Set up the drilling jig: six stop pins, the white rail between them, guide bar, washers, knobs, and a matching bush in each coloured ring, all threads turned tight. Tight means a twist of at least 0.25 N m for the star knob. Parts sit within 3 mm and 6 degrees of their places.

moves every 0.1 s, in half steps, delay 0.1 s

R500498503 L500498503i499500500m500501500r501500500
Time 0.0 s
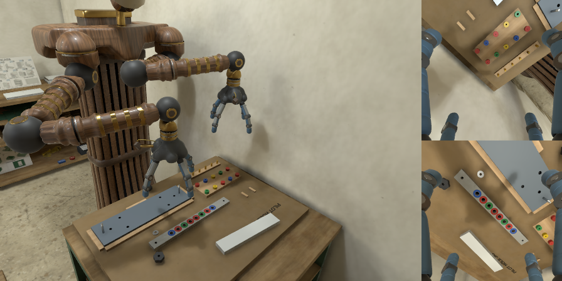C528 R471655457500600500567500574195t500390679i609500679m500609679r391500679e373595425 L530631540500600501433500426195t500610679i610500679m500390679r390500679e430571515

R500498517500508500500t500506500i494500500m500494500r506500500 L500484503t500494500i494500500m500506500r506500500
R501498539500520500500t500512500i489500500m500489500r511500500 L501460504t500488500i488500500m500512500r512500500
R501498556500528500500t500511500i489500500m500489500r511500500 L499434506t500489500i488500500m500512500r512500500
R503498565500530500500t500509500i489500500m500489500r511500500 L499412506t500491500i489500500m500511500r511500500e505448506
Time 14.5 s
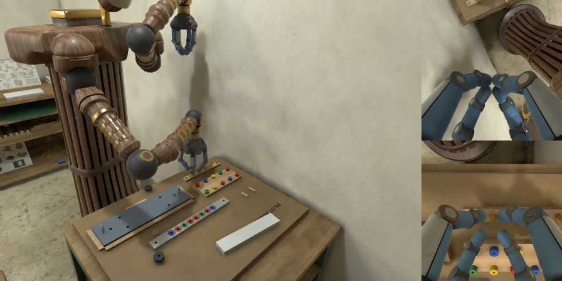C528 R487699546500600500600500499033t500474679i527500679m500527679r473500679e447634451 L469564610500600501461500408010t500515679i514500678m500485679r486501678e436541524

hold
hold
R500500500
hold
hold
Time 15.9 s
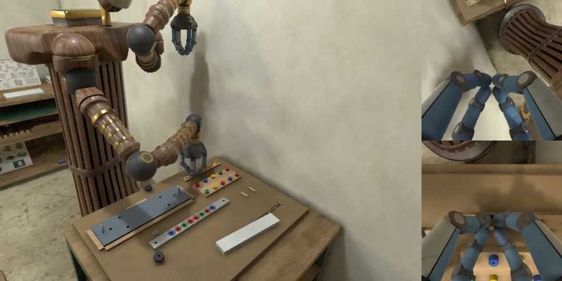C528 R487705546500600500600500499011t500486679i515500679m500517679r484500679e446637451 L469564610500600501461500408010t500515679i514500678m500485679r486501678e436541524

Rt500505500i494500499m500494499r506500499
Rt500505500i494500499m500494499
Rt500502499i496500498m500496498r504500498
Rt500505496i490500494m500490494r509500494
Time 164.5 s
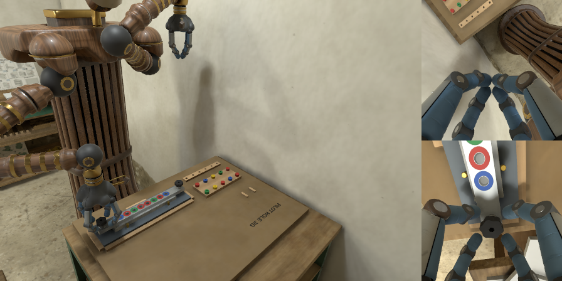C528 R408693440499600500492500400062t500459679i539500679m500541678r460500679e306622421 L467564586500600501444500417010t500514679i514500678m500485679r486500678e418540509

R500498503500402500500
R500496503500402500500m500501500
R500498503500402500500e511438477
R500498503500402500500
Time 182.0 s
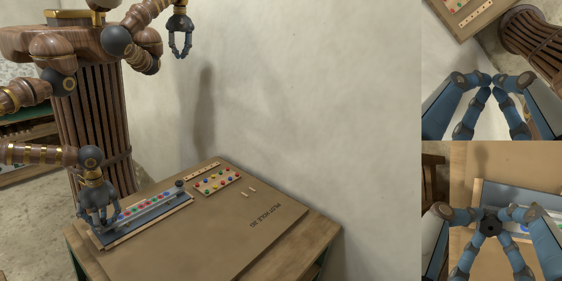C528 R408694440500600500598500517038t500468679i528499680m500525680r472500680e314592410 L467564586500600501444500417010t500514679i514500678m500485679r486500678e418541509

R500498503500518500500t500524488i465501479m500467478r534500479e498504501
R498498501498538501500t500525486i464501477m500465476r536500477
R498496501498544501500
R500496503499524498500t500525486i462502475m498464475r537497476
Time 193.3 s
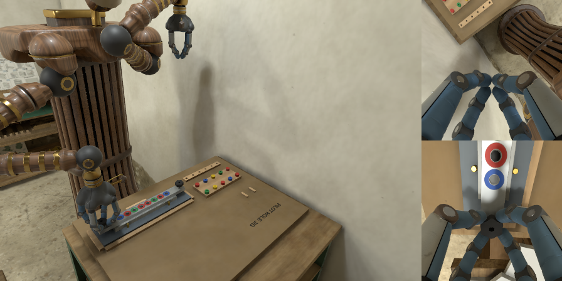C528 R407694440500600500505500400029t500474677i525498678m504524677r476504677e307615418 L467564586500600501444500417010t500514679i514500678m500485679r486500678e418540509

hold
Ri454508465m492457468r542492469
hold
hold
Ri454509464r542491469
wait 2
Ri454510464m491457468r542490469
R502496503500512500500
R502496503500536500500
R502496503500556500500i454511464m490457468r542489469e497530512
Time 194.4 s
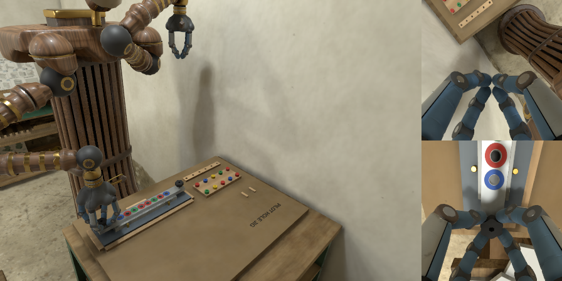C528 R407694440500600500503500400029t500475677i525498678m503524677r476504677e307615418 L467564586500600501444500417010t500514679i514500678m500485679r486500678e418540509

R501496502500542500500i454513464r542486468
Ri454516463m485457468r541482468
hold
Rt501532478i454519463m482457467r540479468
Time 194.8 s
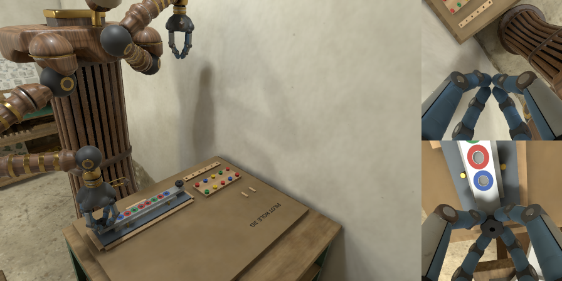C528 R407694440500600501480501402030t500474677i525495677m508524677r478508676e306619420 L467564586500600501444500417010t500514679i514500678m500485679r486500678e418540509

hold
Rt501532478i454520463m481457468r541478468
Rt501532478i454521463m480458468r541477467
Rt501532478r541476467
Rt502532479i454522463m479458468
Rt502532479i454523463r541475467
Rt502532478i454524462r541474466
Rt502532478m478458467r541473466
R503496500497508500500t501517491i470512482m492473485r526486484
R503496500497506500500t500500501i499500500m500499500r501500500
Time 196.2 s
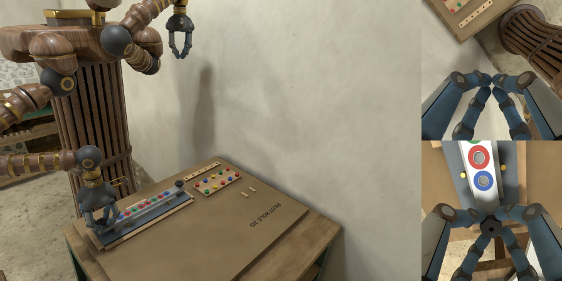C528 R408694440500600500482500402035t500471679i527494678m508526678r474509678e306618420 L467564586500600501444500417010t500514679i514500678m500485679r486500678e418541509

R500498503500474500500t500491500i510503501m497510501r490495500
R500498503500436500500t500484500i515504501m495515501r482495500
R500498503500410500500t500487501i513504501m495514501r483493501e512444476
R498498504500402500500t500495501m496509501r491495501
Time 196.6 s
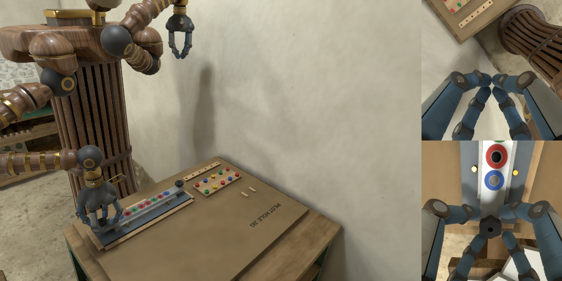C528 R408694439500600500517500401058t500459678i537498679m504536678r462504678e307614417 L467564586500600501444500417010t500514679i514500678m500485679r486500678e418541509

R500496503500402500500r498497501e513438478
R500498503500402500500i501501500
R500498503500402500500m499501500
R497498502500402500500e518442484
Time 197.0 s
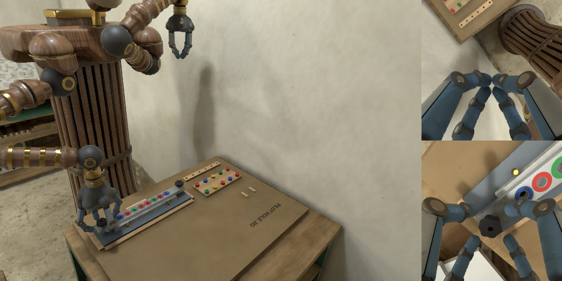C528 R408694440500600500586500449065t500457679i542500679m501542679r457500679e311598411 L467564586500600501444500417010t500514679i514500678m500485679r486500678e418541509

R498496501500402500500
R500496503500402500500
R500498503500404500500
R500498503501402502500e528448487
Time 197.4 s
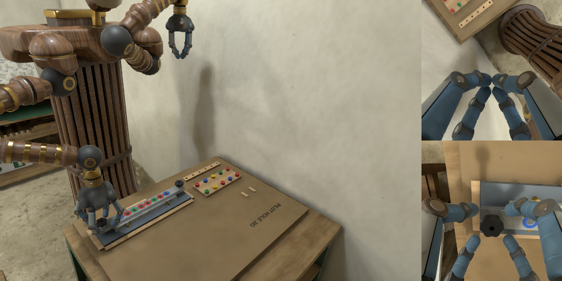C528 R408694439500600500599500513066t500457679i542500679m500543679r457500679e315588409 L467564586500600501444500417010t500514679i514500678m500485679r486500678e418541509

R500498503500402500500
R500498503500402500500e529448492
R500498503500402500500
R500496503500402500500
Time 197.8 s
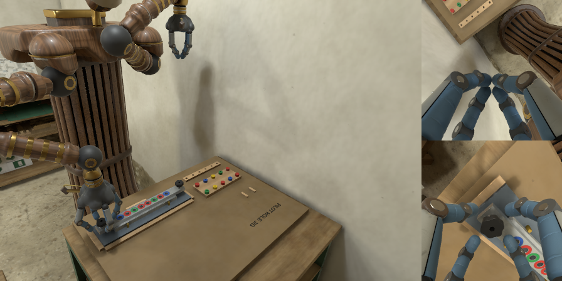C528 R408694439500600500562500579066t500457679i542500679m500543679r457500679e321576407 L467564586500600501444500417010t500514679i514500678m500485679r486500678e418540509

R500498503500404500500e532454496
R500498503500404500500
R500496503500402500500
R500488503500428500500e526456501
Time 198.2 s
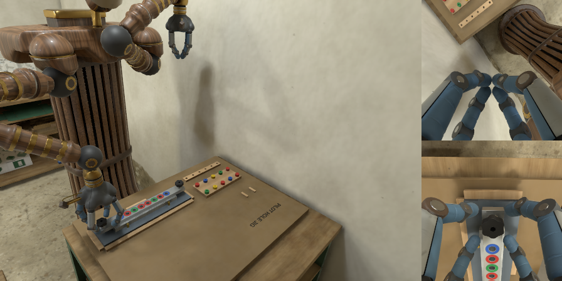C528 R408694440500600500491500600066t500457679i542500679m500543679r457500679e328566406 L467564586500600501444500417010t500514679i514500678m500485679r486500678e418541509

R500472503500470500500
R503462508500490500500
R513462518500490500500
R530470535500482500500
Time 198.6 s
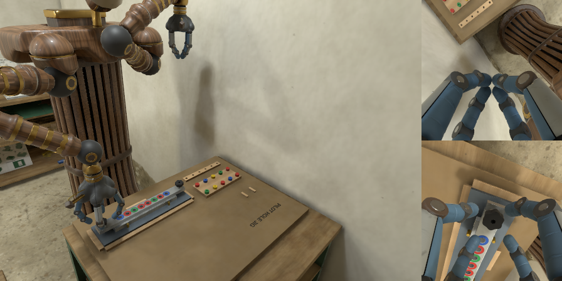C528 R409688440500600500465500594066t500457679i542500679m500543679r457500679e331557407 L467564586500600501444500417010t500514679i514500678m500485679r486500678e418541509

R552482554500472500500
R564492564500468500500
R568498569500466500500e606514489
R566500570500466500500
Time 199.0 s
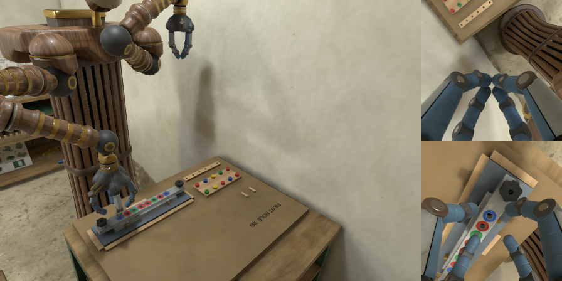C528 R423685454500600500443500582066t500457679i542500679m500543679r457500679e352557404 L467564586500600501444500417010t500514679i514500678m500485679r486500678e418541509

R563498570500466500500
R562498568500466500500
R565500569499466498500
R566500570500466497500e602514517
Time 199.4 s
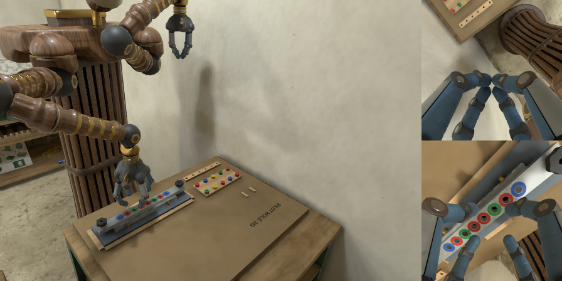C528 R435685467499600500425500567066t500457679i542500679m500543679r457500679e370560405 L467564586500600501444500417010t500514679i514500678m500485679r486500678e418541509

R565498569502466499500
R566498566500466500500
R565500569500466500500
R565500569500466500500e590514536
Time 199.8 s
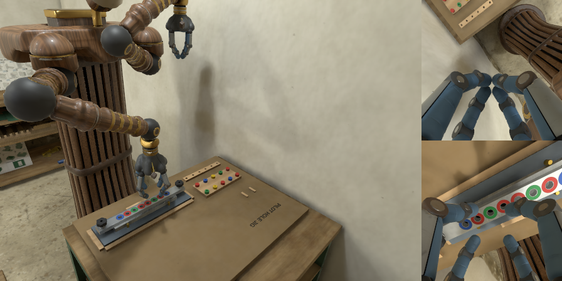C528 R450685482499600500410500544066t500457679i542500679m500543679r457500679e393563410 L467564586500600501444500417010t500514679i514500678m500485679r486500678e418541509

R564498567499466498500e587510541
R565498569500466497500e582512544
R565500569502466499500e577514545
R556504560502470499500
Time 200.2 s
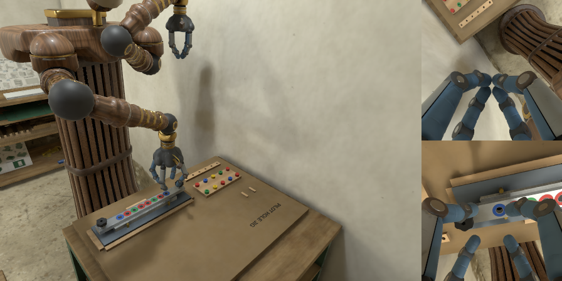C528 R467685499499600500401499515066t500457679i542500679m500543679r457500679e418566422 L467564586500600501444500417010t500514679i514500678m500485679r486500678e417541509

R541508547500476500500
R526508528499486498500
hold
R500498503
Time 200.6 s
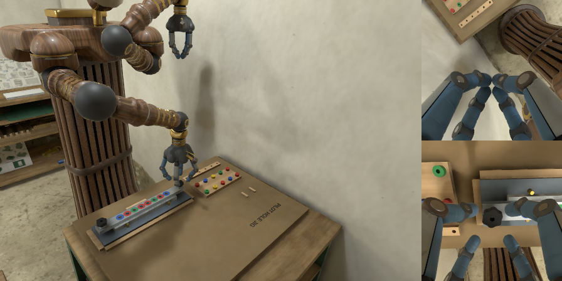C528 R474687505499600499400499503066t500457679i542500679m500543679r457500679e425569427 L467565586500600501444500417010t500514679i514500678m500485679r486500678e417541509

R498498501502500499500
R498498501
Rt500501500i499500500m500499500
R498504501500490500500t500506500i495500500m500495500r505500500
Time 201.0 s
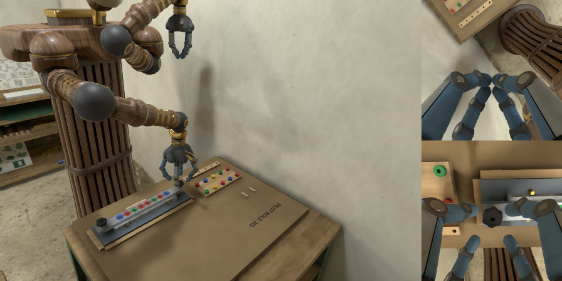C528 R473687505500600500400500503066t500457679i542500679m500543679r457500679e425569427 L467564586500600501444500417010t500514679i514500678m500485679r486500678e417540509

R498512501500476500500
R498516501500468500500t500506500i495500500m500495500r505500500
R498516501499464498500t500506500i494500500m500495500r505500500e509502509
R500518503499464498500t500505500i495500500m500495500r505500500
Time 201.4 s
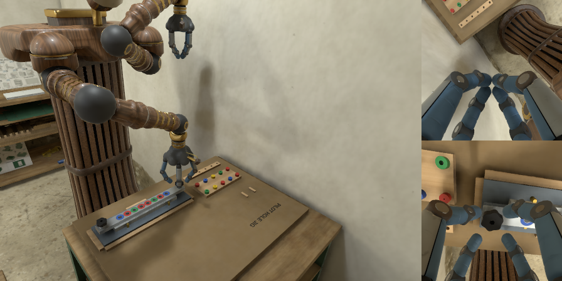C528 R473690505500600500401500484054t500464679i537500679m500538679r462500679e425571427 L467564586500600501444500417010t500514679i514500678m500485679r486500678e417541509

R500516503500464500500t500506500i494500500m500495500r505500500
R500510503500450500500t500506500i494500500m500495500r505500500
R500504503500426500500t500506500i494500500m500495500r505500500e509490509
R498500501500428500500t500503500i499500500m500495500r505500500
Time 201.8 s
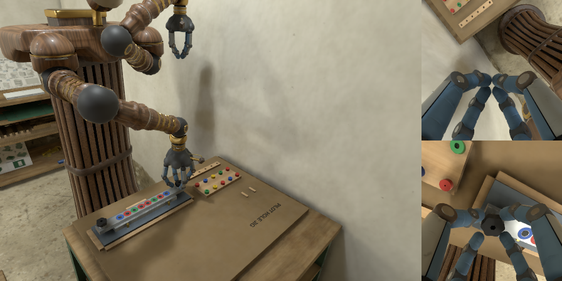C528 R473693505500600500419500442040t500472679i531501680m500531679r468500679e427570429 L467564586500600501444500417010t500514679i514500678m500485679r486500678e417541509

Rt500500499m500494500r505500500
R498500504500496500500m500494500r505500500
R498498504500506500500m500499499r505500500
R500498503500508500500m500500499r505500500
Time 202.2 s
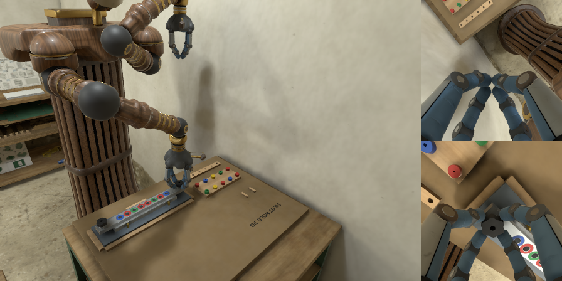C528 R473693505500600500428500431036t500472679i531500680m501527680r473500679e427569429 L467564586500600501444500417010t500514679i514500678m500485679r486500678e417540509

R501500504500508500500i499500499r506500500
R501498504500520500500t500503499i493500498m499494498r505500498
R500498503500554500500t500514493i477500488m499477488r521499487e499508498
R500500503499584498500t500523487i464501479m499465479r533498477
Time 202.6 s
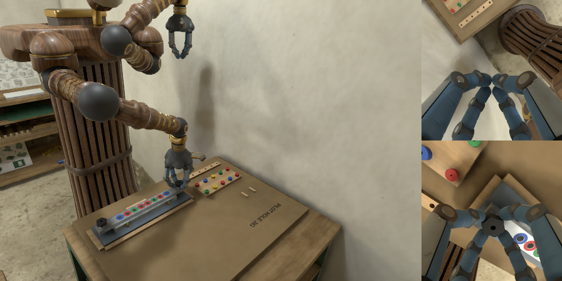C528 R473693505500600500418500442035t500473678i531499680m501527679r477502679e427570428 L467564586500600501444500417010t500514679i514500678m500485679r486500678e417540509

R500498500497594500500t500523486i462504476m499466478r534496476
R500498500500594500500t500524485i461504475m500465477r534496476e492518493
R500498500500594500500t500527483i457505471m500462474r538496472
R497496500500594500500t500531480i452506465m500457468r542495467
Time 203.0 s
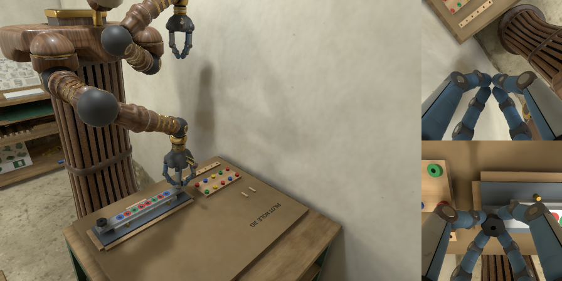C528 R474693505500600500402500518031t500474677i530496679m501524678r479504677e426575427 L467565586500600501444500417010t500514679i514500678m500485679r486500678e417541509

R496496498500596500500i451506464m500456467r543494466e491518491
R494496499500596500500
R496496501500594500500i452505465m503457467e490522493
R494496502501594502500
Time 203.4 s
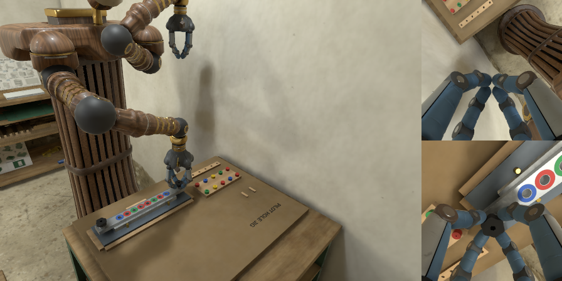C528 R474693505500600500432500573030t500474677i529498678m498524677r478502678e424578426 L467565586500600500444500417010t500514679i514500678m500485679r486500678e417540509

R494496502501594502500e491522491
R494496502500594500500m506457468
R494496502500594500500
R492496503501594502500e487528492
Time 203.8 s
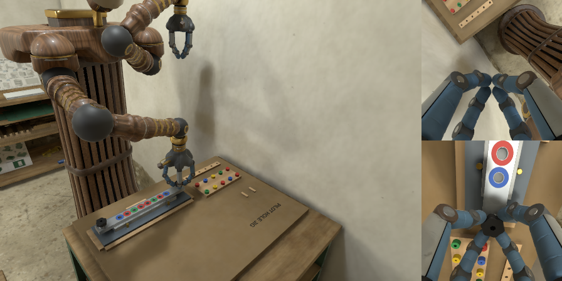C528 R474694504501600500507500600030t500474677i529498678m498524677r478502678e421585423 L467565586500600501444500417010t500514679i514500678m500485679r486500678e417541509

R494496505501594502500e492524496
R492496506500594500500e492524496
R492496506500594500500t500531479i453506465m506457468r543494466e488532494
R493496508501594502500e490532497
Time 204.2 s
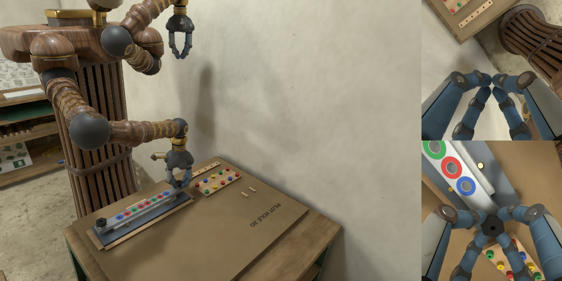C528 R474694504501600500571500570030t500474677i529498678m498524677r478502678e419591422 L467564586500600501444500417010t500514679i514500678m500485679r486500678e417541509

R494496509501594502500e489532495
R493496510500594500500e486536495
R495496511500594500500m508457467e489538498
R495496511500594500500e488536497
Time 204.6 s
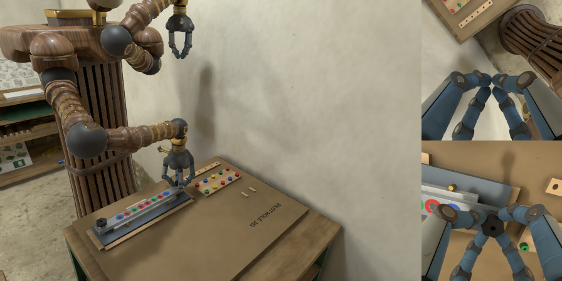C528 R474694504500600499600500504030t500475677i529498678m498524677r478502678e416598422 L467564586500600501444500417010t500514679i514500678m500485679r486500678e417540509

R495496511502594499500e490532500
R498496511502594499500e488536501
R498496511501596502500e490540503
R500496510501598502500e488544504
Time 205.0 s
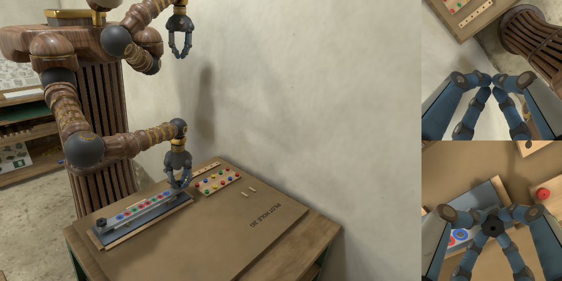C528 R473694504500600500577500436030t500475677i529498678m498524677r478502678e414606421 L467564586500600501444500417010t500514679i514500678m500485679r486500678e417540509

R503496510502598499500t499531480m509457467r543493467e486544505
R501496509500598497500e488542507
R501496509500598500500e488544507
R503496508500596500500e487548509
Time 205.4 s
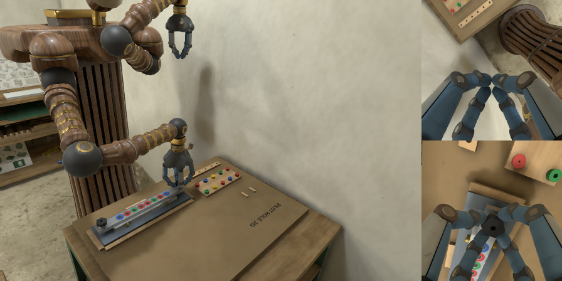C528 R473694504500600500521500402030t500475677i529498678m498524678r478502678e411613422 L467564586500600501444500417010t500514679i514500678m500485679r486500678e417541509

R503496508500564500500t499531480i452506464m510456467r543492467e490534507
R502496506502524499500e497510502
hold
hold
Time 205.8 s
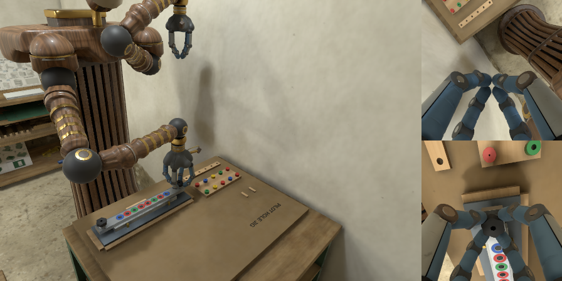C528 R473694504500600500483500401030t500475677i529498678m498524678r479502678e409619423 L467564586500600501444500417010t500514679i514500678m500485679r486500678e417541509

R502496506500498500500t499527483i458503471m509461472r538494473
R502496506500494500500t500512494i480503491m504482491r517497491
R502496506500492500500t500499500i500500501m500500501r500500501
R502496506502492499500t500499500i501500500m500501500r499500500
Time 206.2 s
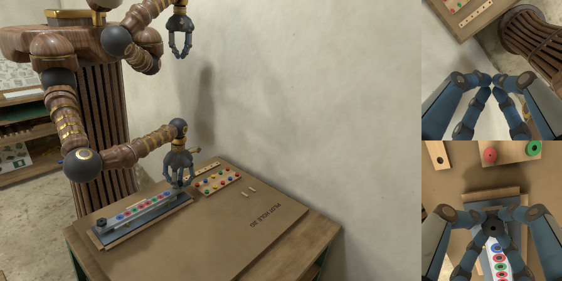C528 R473694504500600500485499401031t500474677i530499679m498525678r478502678e410619423 L467564586500600501444500417010t500514679i514500678m500485679r486500678e417541509

R502498506502492499500t500498499i501499499m501501499r499500499
R501500504500486500500t500498500i502499499m502500499r499499499
R501500504500452500500t500496500i504500500m502503499r497499499
R501498504500418500500t500495501i505501500m504506499r490498499e512462493
